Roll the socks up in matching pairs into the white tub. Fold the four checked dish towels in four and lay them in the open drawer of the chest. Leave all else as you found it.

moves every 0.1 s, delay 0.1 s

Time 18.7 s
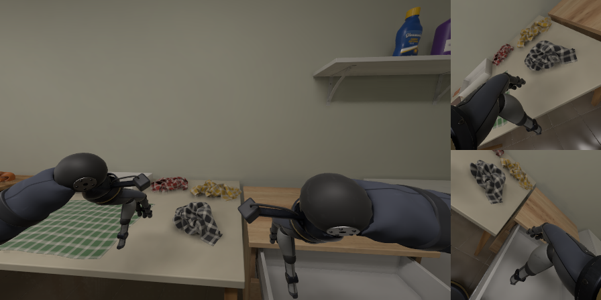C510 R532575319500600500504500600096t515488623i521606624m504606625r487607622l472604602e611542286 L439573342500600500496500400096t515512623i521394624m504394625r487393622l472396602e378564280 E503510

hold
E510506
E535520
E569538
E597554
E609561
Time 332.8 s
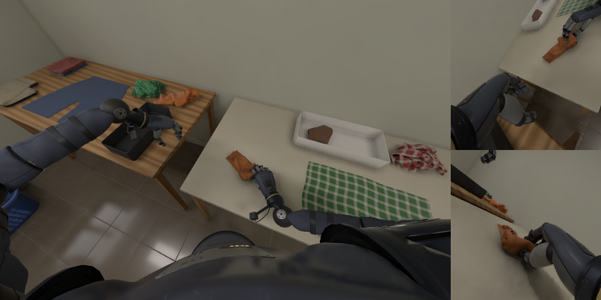C555 R534662326479571567479430568006t516543622i522563625m504563625r487560622l472560609e617606255 L445623346500600500418500443050t515486625i521421625m504421625r487420622l473418609e378571270 E492555

R500500500r501496499
hold
hold
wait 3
R500497501497500499500
R500495502494499498500
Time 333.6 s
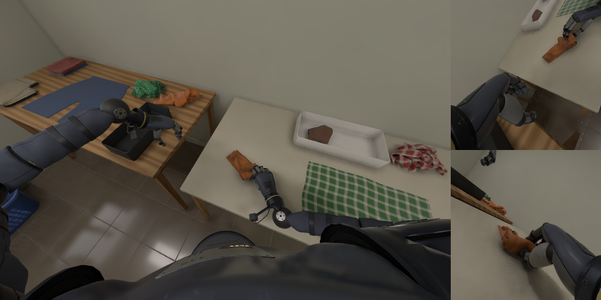C555 R534662326479570568479429567006t515543622i518564625m504563625r487559622l472559609e617607255 L445623346500600500418500443050t515486625i521421625m504421625r487420622l473418609e378571270 E492555

R500493502492499498500
R500493501492499498500
R499492501492499498500
R499492502492499497500
R499492502491498497500
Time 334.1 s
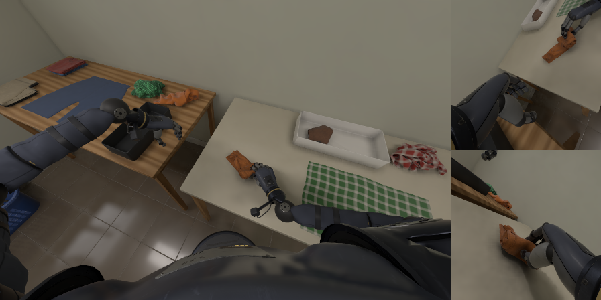C555 R534658326481580557475440576006t515542622i518564625m504562625r488559622l472559609e620602257 L445623346500600500418500443050t515486625i521421625m504421625r487420622l473418609e378571270 E492555

R499492502491498497500
R498492503490499497500
R498493503489499496500
R498492503489498496500
R498492503489497496500
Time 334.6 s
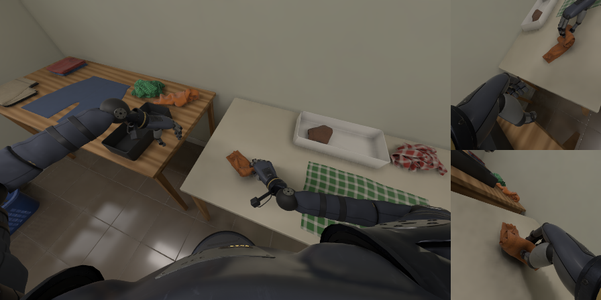C555 R533654327485591539468458585006t516542622i518563625m504562625r488559622l472559609e622597264 L445623346500600500418500443050t515486625i521421625m504421625r487420622l473418609e378571270 E492555

R498492504488497495500
R498492505488497494500e499487523
R497492505487497494500
R496492506486497495500t504531483
R495493506486497495500
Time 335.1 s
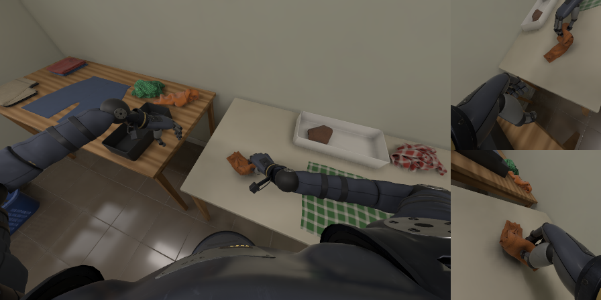C555 R532651329493598519461480590006t516542622i518563625m504562625r488558622l472559609e622592273 L445623346500600500418500443050t515486625i521421625m504421625r487420622l473418609e378571270 E492555

R496493507486496494500i502477492r500498500
R496495507486496493500t504531482l500499500
R495497507485496493500t504532482i500477491m500489496
R494499508486496493500m500488496r500497499
R493499509487496493500
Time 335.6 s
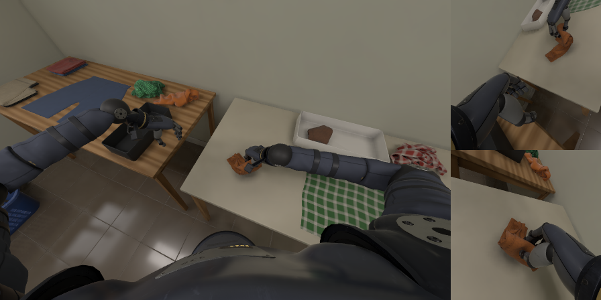C555 R530649332504600493454508588006t517541623i520562626m504561625r487558622l472558609e617589285 L445623346500600500418500443050t515486625i521421625m504421625r487420622l473418609e378572270 E492555

R493500509487495492500i501477491l500499500
R493500509487495492500t504533481
R492500509488495492500r500498500
R492501509488495493500
R492501509488495493500
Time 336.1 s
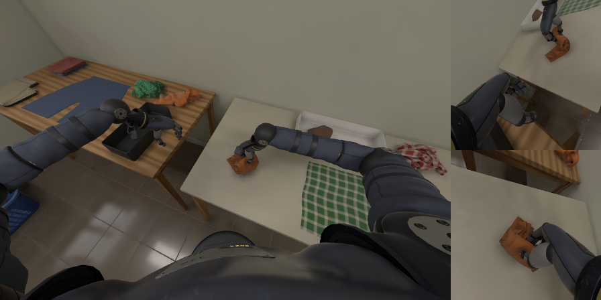C555 R526649336521593469449538577005t517541623i518562625m504560625r487556622l472557609e603589300 L445623346500600500418500443050t515486625i521421625m504421625r487420622l473418609e378571270 E492555

R492501509489496493500
R493501508490496493500
R493502507490496493500
R493502507491496493500
R493503507492496493500
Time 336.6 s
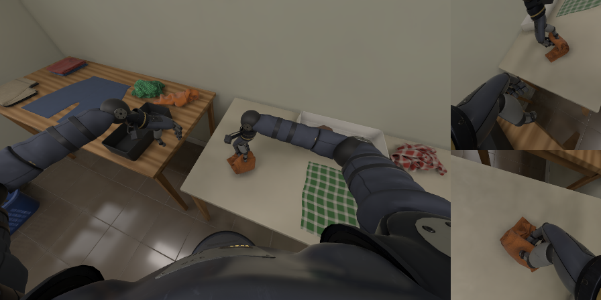C555 R523649339534582455449557565005t517541623i518562625m504560625r487556622l472557609e592589307 L445623346500600500418500443050t515486625i521421625m504421625r487420622l473418609e378571270 E492555

R494504506493496493500
R494505505493497494500
R495506505493497494500t503534481
R495506505494497494500
R495507505494497495500
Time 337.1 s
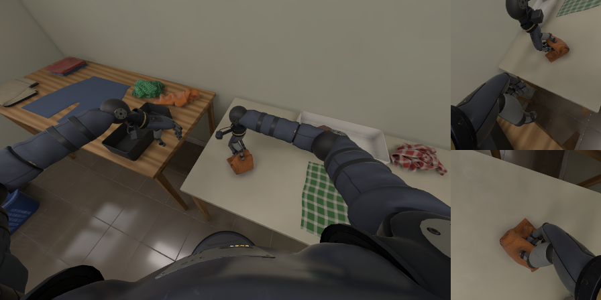C555 R520652342548570447453572552005t517541623i518562625m504560625r487556622l472557609e576588314 L445623346500600500418500443050t515486625i521421625m504421625r487420622l473418609e378571270 E492555

R495506505494497495500m500489496
R495506504495497495500r500498499
R495505503496498495500i502477490m501489495
R497503502497499497500l500499500
R499501501i500476490
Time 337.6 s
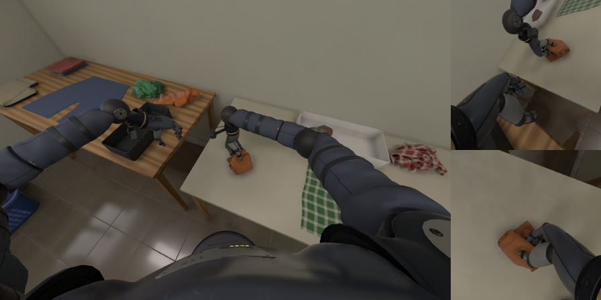C555 R518654344555561443457579543005t519540623i523561626m504559625r487555622l472557609e566588316 L445623346500600500418500443050t515486625i521421625m504421625r487420622l473418609e378571270 E492555

Rt501535480i495478491
hold
hold
Rm500488495
hold
hold
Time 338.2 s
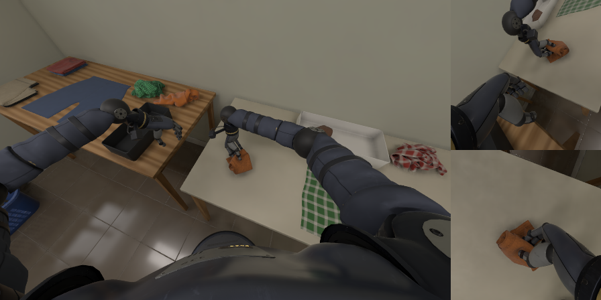C555 R518654344556561443457580543005t519540623i526561626m505560625r487556622l472556609e565588316 L445623346500600500418500443050t515486625i521421625m504421625r487420622l473418609e378572270 E492555

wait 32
R499499501t501532483i494480492m500489496
R498498501t499524489i495484494m500492497r501500500l500502500
R498498502t497506498i496494498m500498499r501504500l500506500
R498499502t497490501i498502500m500504500r500509500l500510500
R498499502t497492501i498500500m500502500r500506500l500506500
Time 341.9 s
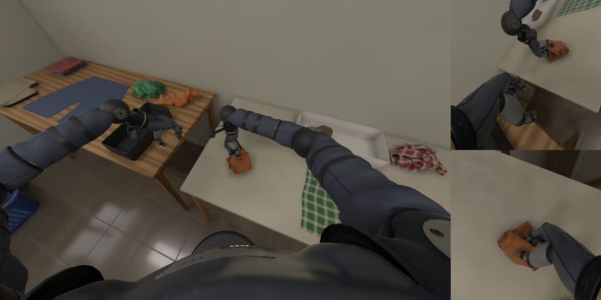C555 R518654345556561443457580543007t518539624i523561626m504560626r488557622l472558609e564588316 L445623346500600500418500443050t515486625i521421625m504421625r487420622l473418609e378572270 E492555

R499498502t497487500i499506499m500507499r500509500l500508500
R499498501t498489500i500506499m500506500r500505500
Rt499492500m500504500
Rt500499500i500501500
Rt501502500
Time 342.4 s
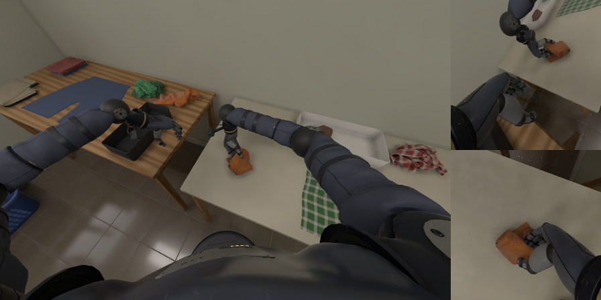C555 R517653345556560443457580543030t514524624i521568625m504568625r487567622l472569609e563588316 L445623346500600500418500443050t515486625i521421625m504421625r487420622l473418609e378572270 E492555

Rt501503500
Rt501505500m500499500r500495500l500496500
R500500500t501509498i500498499m500497499
Rt501510498i500496499l501496500
Rt500506499i500497500r500498500l501497500
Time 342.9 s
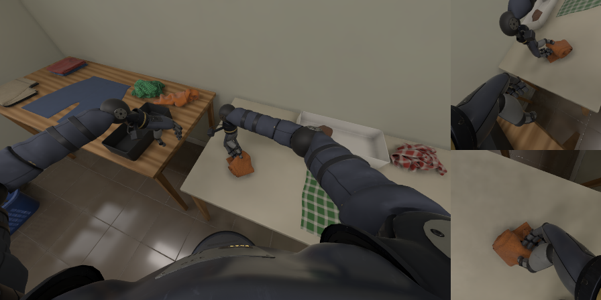C555 R517653346556560443457580543023t515529624i521567625m504567625r487564622l472566609e563588316 L445623346500600500418500443050t515486625i521421625m504421625r487420622l473418609e378572270 E492555

Rt499500500i500500501m500499500
R498499502t499497501r500498500
R496497504501500501500l500498500
R494496506502500502500r500498500
R494495507503500502500m500499501
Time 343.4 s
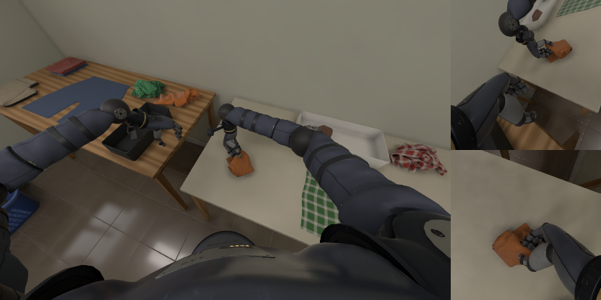C555 R516653346555561443457579543018t515532623i521565625m504564625r487561622l473563609e562587317 L445623346500600500418500443050t515486625i521421625m504421625r487420622l473418609e378572270 E492555

R494493507503500503500t500499501
R495491506503500503500e503493503
R497490504505500504500t500495501i500502500m500504500r500508500l500508500
R498489502507501506500t500495500m500504500
R499492500505501505500
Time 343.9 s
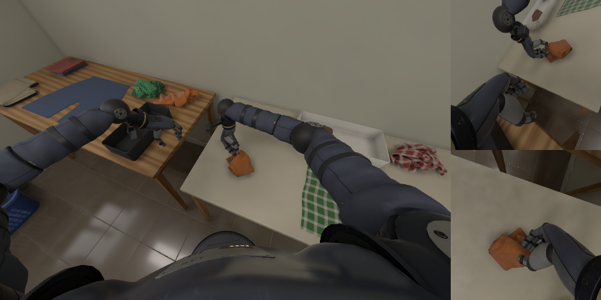C555 R513649350552568448453574548020t515530625i521566625m504564626r487561622l473563609e563585318 L445623346500600500418500443050t515486625i521421625m504421625r487420622l473418609e378572270 E492555

hold
hold
R500500500500500500500
R500500500
hold
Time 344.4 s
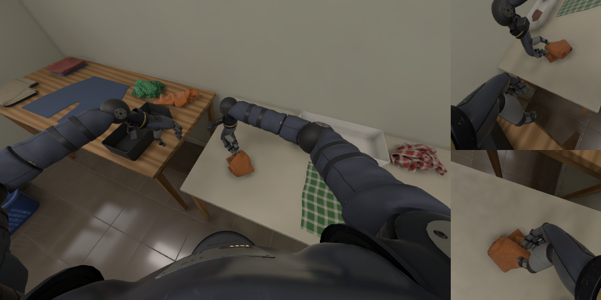C555 R512647350548572450450569552026t515526624i521567625m504568626r487568622l473570609e567585317 L445623346500600500418500443050t515486625i521421625m504421625r487420622l473418609e378571270 E492555

hold
R501497499502501502500
R501494499505501505500
R501490498508502507500
R502488497509502508500
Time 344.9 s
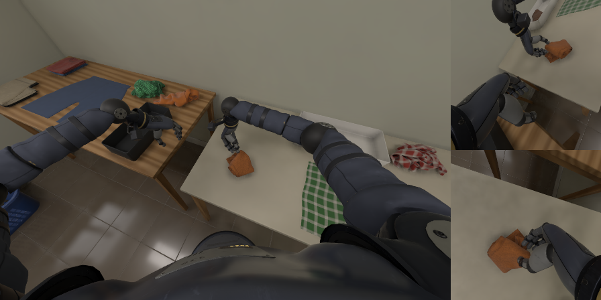C555 R513646350544577454447564556026t515526624i521567625m504568626r487568622l473570609e573585316 L445623346500600500418500443050t515486625i521421625m504421625r487420622l473418609e378571270 E492555

R503488497510502509500
R502488497510503510500
R502489497509503508500
R502491497507502506500
R501494498504501504500
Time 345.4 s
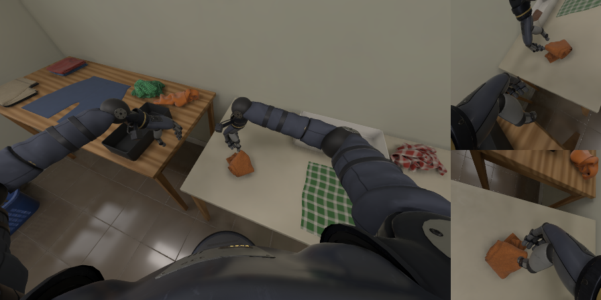C555 R513640349530589466442545568026t515526624i521567625m504568626r487568622l473570609e584585313 L445623346500600500418500443050t515486625i521421625m504421625r487420622l473418609e378572270 E492555

hold
hold
hold
Rt500495501i500507501m500502500
R500500500t500477502i501527499m500517500r500508500l499503500
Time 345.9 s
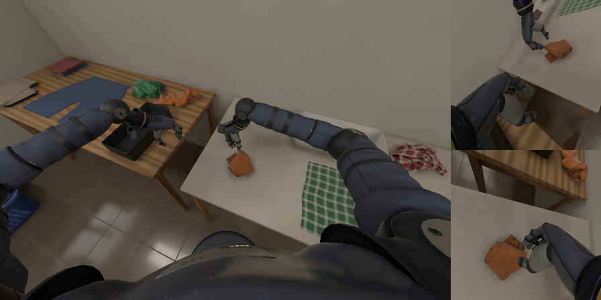C555 R513639349526591469441541570027t515526624i521567625m504568626r487568622l473570609e587585312 L445623346500600500418500443050t515486625i521421625m504421625r487420622l473418609e378571270 E492555

Rt500457495i501547490m500539495r499529499l499513500
Rt498449485i500552482m500553486r500548491l496535492
Rt499460482m500545483r501547487l495544482
Rt499477485i500518489r501535484l499536480
Rt502491492l501519485
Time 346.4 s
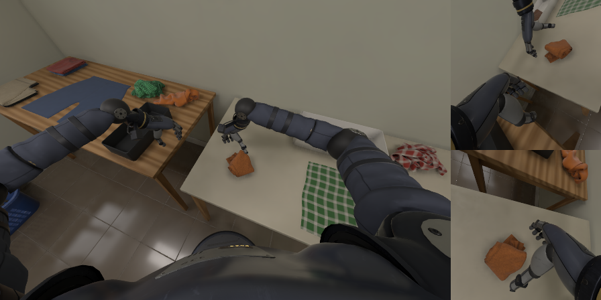C555 R513639349527591469441541570096t513469612i521626610m504624612r488618613l468610599e587585312 L445623346500600500418500443050t515486625i521421625m504421625r487420622l473418609e378571270 E492555

Ri500502498m500503498r500508494l502507492
Ri500500501r500502498l501505495
R502500497502500502500i500499501l500504495
R504500493506501505500t500501502i500498502m500498502r500498501l500503497
R506502490508502507500t500503502i500498501m500499501
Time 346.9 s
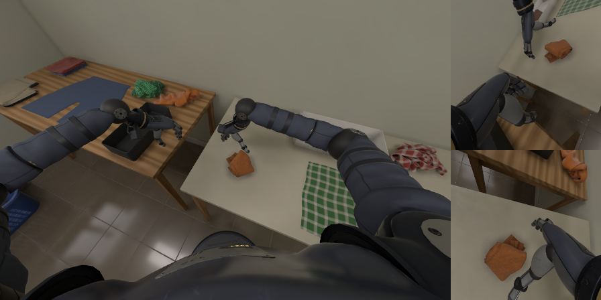C555 R513639349526592470440539570096t516464607i521629608m504630609r488630605l470623586e588585311 L445623346500600500418500443050t515486625i521421625m504421625r487420622l473418609e378571270 E492555

R507503490509502507500t500502502i500498502m500498502l500499501
R507505490510502508500t500504502i500497501m500499500r500498502l500499502
R507507490511502509500t499500500i500499501m500498501r500500501l500499502
R506511491510502509500t500501501i500498501r500498503
R505514492509502508500t500507505i500495503m500497502r500497503l501499501
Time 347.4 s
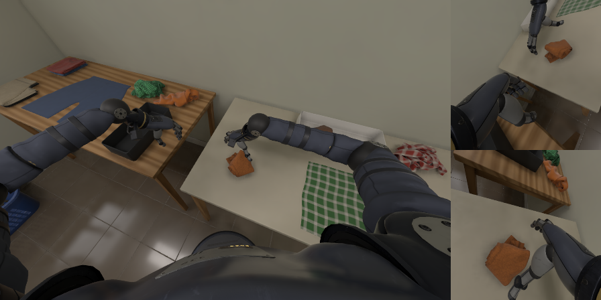C555 R516642344511599487439517577096t515468610i521625610m504627610r488628607l470622587e601589302 L445623346500600500418500443050t515486625i521421625m504421625r487420622l473418609e378572270 E492555

R504520493507501506500t500502503i500498502m500498503r500497502
R503526495505501504500t500506504i500497502m500498501
R502527497504501502500t500496498i500502500m500500501
R501525499503501502500t500502501i500499501m500498501l500501499e501507493
R501522500t500496498i500501500m500500501e499506496
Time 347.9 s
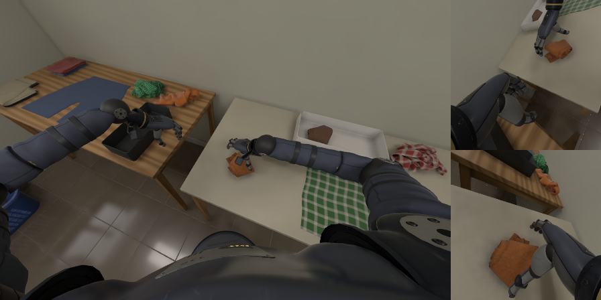C555 R518653341501600499440501580096t515472613i521623613m504625613r488625609l471620589e606595292 L445623346500600500418500443050t515486625i521421625m504421625r487420622l473418609e378572270 E492555

R501519500t500498499
R500516499i500501499
R500513500
R500509500
hold
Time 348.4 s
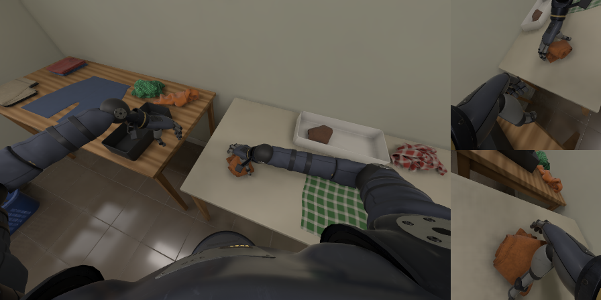C555 R518663341500600500440500580096t515469612i521624612m504625613r488625609l471621588e605598290 L445623346500600500418500443050t515486625i521421625m504421625r487420622l473418609e378571270 E492555

hold
hold
R500502500
R499505500
R499506500
R500504500t500505503i500497503m500496503r500496503l501497504
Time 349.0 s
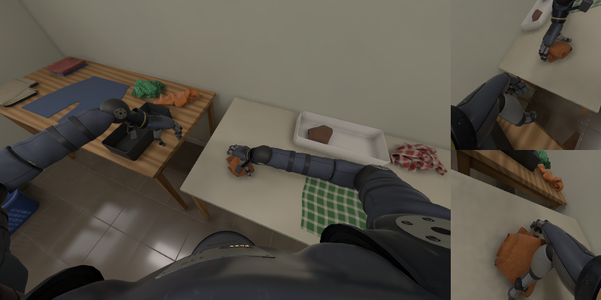C555 R518665341500600500440500580096t515469612i521624612m504625613r488625609l471621588e605599290 L445623346500600500418500443050t515486625i521421625m504421625r487420622l473418609e378571270 E492555

Rt500504503i500499501m500498501r500494505l501495505
R500499500t500512507i500494503m500496502
R500497500t500503502i500494504m500495504r500495504l500496504
R500496500t500503502i500493505r500495504l500496504
R500496500t500504502i500497502m500496503r500495503l500495504
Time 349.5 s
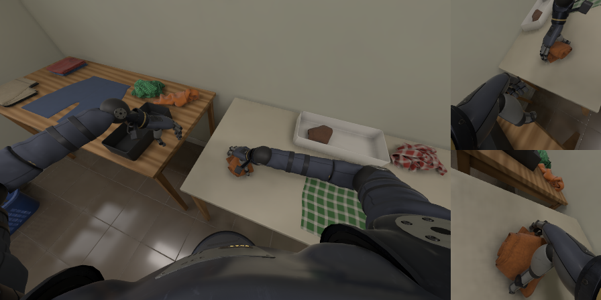C555 R518665341500600500440500580096t515477617i521618616m504619617r488618615l472615594e605599290 L445623346500600500418500443050t515486625i521421625m504421625r487420622l473418609e378571270 E492555

R500497500t500507504i500496503m500494503r500494503l500495504
R500497500t500508504i500497502m500494503r500494503l500496503
R501497500t500508504i500494504m500491505l500495503
Rt500506503i500493504m500496503r500496503l500495504
R500499500t500503502i500496503m500496503r500496502l500496503
